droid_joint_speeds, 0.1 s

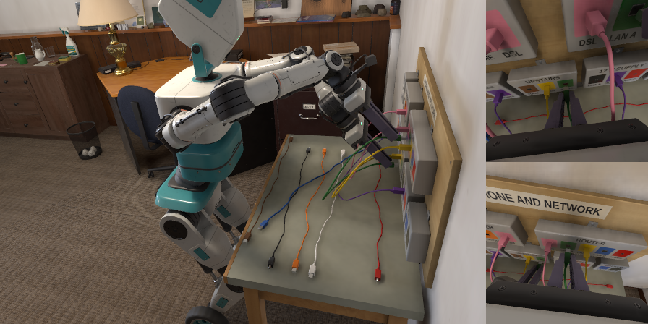R joints 125 27 -110 88 -96 67 -116, 648 -133 281, 67 -1 -74, -2 -100 0, 14. L joints 103 3 -107 76 -116 67 -99, 651 -32 131, 67 -1 -74, -2 -100 0, 14. Torso joints 289. Base. Camera 562 -1076 769, -30 80 -52, 95 29 -11

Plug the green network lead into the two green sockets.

[0.00, 0.00, 0.00, 0.00, 0.00, 0.00, 0.00, 1.00, 0.00, 0.00, 0.00, 0.00, 0.00, 0.00, 0.00, 1.00, 0.000, 0.000, 0.000, 0.00]
